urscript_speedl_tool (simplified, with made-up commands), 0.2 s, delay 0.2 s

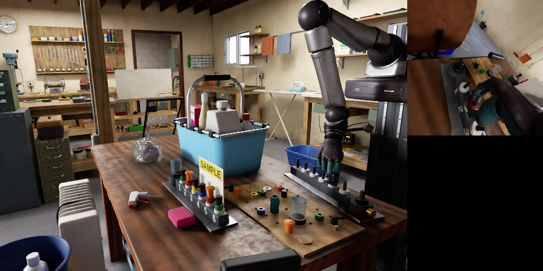R 433 367 877, 0 100 0, -51 0 -86, 16, tips 16 31 124, 24 63 125, 6 63 125, -10 42 56, -22 42 51. Base. Camera 435, -1 22 97, 100 3 0

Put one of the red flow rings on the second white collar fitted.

speedl(in_tool([0.001, 0.001, -0.008, 0.00, 0.00, 0.00]), a=5)
rq_move(212)
set_thumb([-0.008, -0.046, 0.010])
set_index([0.005, 0.027, 0.007])
set_middle([0.001, 0.026, 0.009])
set_ring([0.000, 0.000, 0.000])
set_little([0.000, 0.000, 0.000])
set_base([0.000, 0.000, 0.00])
